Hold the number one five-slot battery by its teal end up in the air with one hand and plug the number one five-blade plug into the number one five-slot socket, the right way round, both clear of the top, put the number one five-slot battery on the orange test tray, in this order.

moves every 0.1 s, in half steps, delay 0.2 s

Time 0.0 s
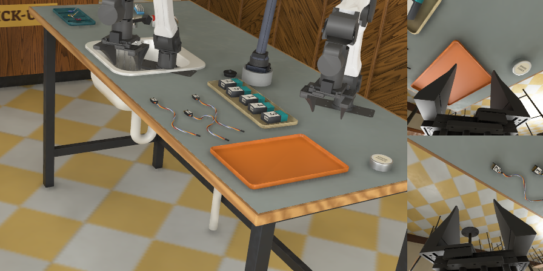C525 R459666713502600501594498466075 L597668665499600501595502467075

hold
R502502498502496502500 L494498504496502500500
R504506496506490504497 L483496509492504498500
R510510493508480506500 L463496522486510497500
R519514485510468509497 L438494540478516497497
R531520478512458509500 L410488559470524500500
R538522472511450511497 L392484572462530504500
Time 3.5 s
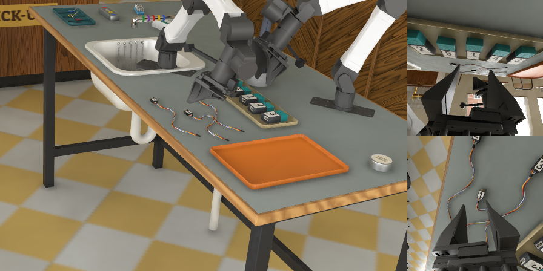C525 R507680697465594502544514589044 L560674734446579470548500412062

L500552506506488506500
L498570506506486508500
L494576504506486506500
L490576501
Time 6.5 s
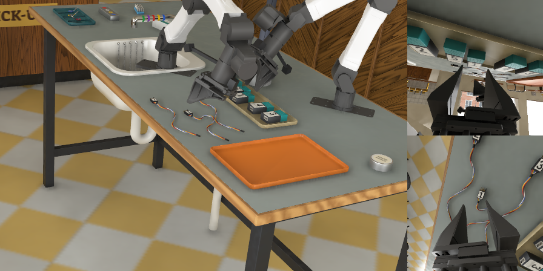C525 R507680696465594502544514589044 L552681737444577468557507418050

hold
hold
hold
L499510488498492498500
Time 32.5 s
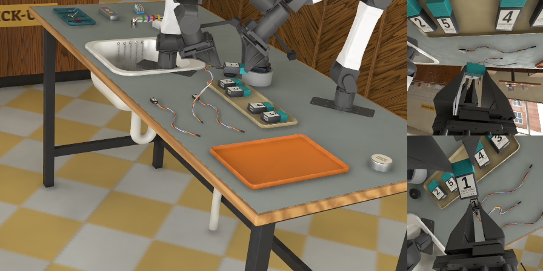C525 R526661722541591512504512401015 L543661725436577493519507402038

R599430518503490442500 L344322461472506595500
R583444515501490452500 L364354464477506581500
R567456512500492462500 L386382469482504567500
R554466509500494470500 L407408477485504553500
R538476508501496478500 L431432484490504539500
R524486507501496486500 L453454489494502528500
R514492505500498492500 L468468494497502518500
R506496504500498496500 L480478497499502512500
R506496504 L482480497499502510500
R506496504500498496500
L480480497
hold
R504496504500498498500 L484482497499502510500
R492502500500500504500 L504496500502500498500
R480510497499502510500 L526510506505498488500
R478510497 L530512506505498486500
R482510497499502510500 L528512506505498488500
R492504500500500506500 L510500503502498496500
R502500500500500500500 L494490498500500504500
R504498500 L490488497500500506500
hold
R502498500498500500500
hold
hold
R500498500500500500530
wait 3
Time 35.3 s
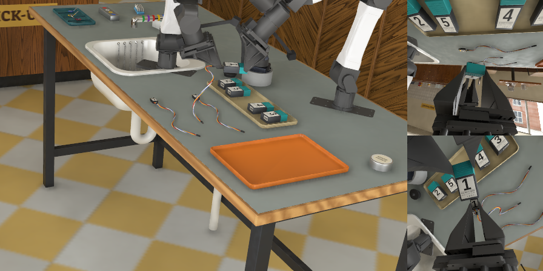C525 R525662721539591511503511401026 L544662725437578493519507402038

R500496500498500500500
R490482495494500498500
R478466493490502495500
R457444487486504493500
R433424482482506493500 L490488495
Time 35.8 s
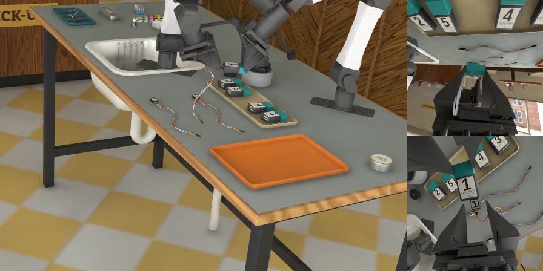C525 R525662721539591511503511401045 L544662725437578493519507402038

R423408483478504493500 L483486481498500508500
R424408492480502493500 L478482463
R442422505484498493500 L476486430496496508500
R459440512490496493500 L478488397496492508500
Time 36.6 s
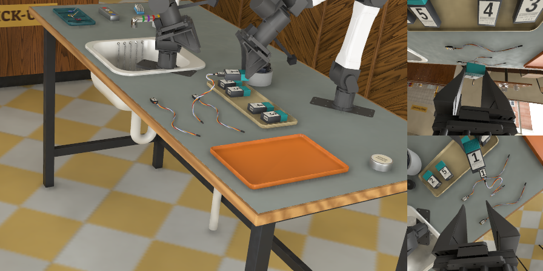C525 R508650718541591501498502400045 L545664709440579487529506404038

L516494337490492507500
L526496337490494507500
R502476500492500496500 L537498342490494507500
L547502346490494507500
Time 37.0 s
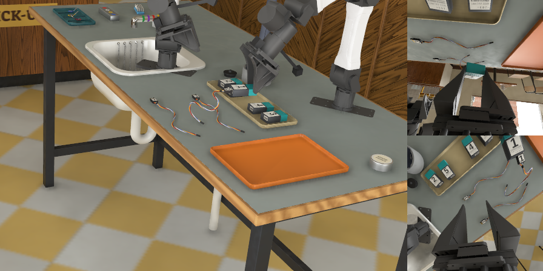C525 R508650719541591502499503400045 L550666686443580480539504408038

L557504353490494507500
L564508358490494507500
L572510362488494507500
L578514368488494507500
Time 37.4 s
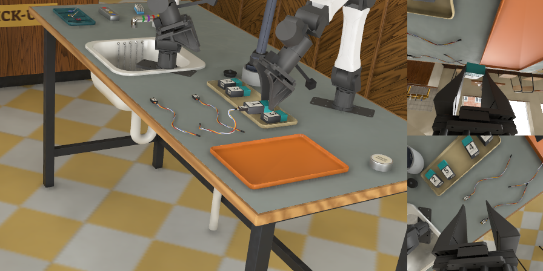C525 R508650719541591502499502400045 L560670665446580474547503412038

L575528386488496507500
L564546408490500507500
L542562438492504508500
L520572465
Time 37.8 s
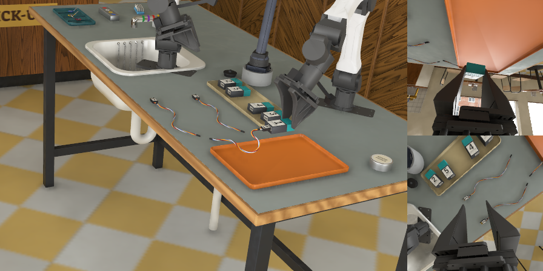C525 R508650719541591502499502400045 L574675650449580469553502415038

L508574492496508506500
L507570510500508504500
L508548508496506506500
L508526500492506508500
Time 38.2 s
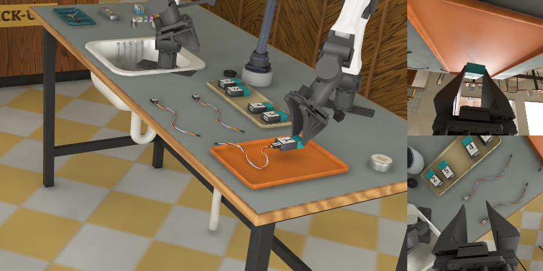C525 R508650719541591502499502400045 L578685648449580470553502415038

L508516494
L509510490488504507500
L506506492
hold
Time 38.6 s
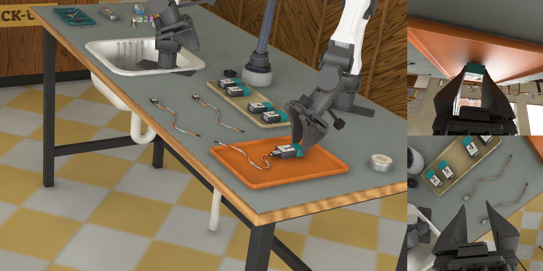C525 R508650719541591502499502400045 L579689649447579470552503415038

hold
hold
L510502501496502498524
hold
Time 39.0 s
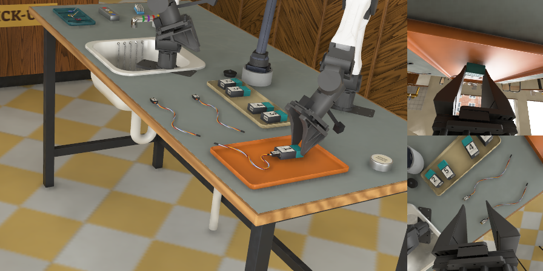C525 R508650719541591502499502400045 L579689649445577469551502414038

hold
hold
L508494496
L505474488492500500500
L501448478490498501500
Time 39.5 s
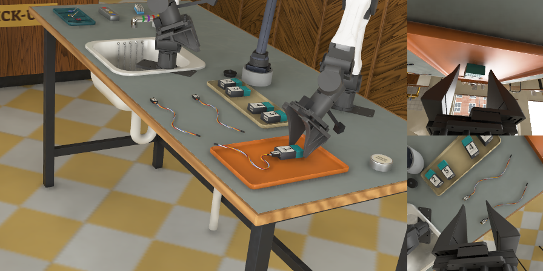C525 R508649719541591502499502400045 L579690649445577469551502414062

L501418478490500503500
L507388482
L517360489490500505500
L528350504
L535366520
L536392530
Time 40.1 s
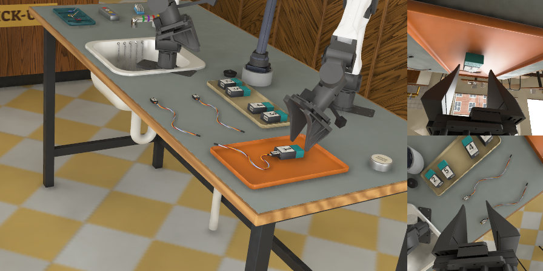C525 R508649719541591502499502400045 L579679646444576466551499414062

L530424536
L524446533
L517462525
hold
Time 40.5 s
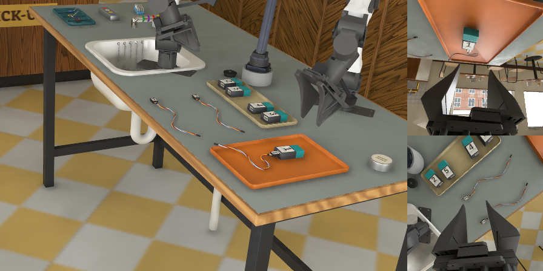C525 R508649719541591502499502400045 L584665648444575464553498415062

hold
hold
hold
hold
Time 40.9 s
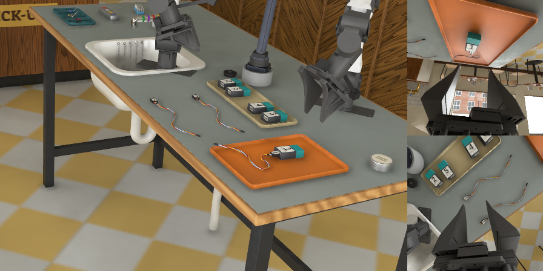C525 R508649719541591502499502400045 L585664650445577467552501415062

hold
hold
hold
hold
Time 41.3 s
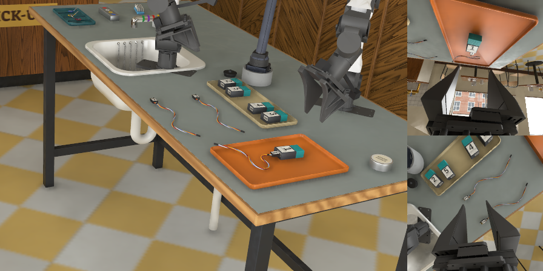C525 R508649719541591502499502400045 L586664651445577468552501415062

hold
hold
hold
hold
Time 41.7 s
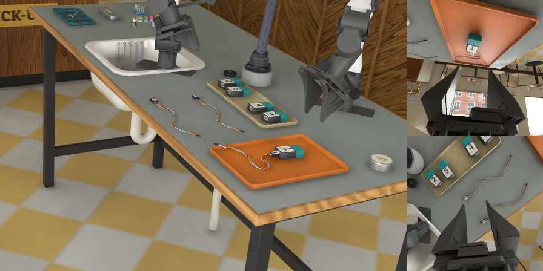C525 R508649719541591502499502400045 L586664651445577468552501415062

done
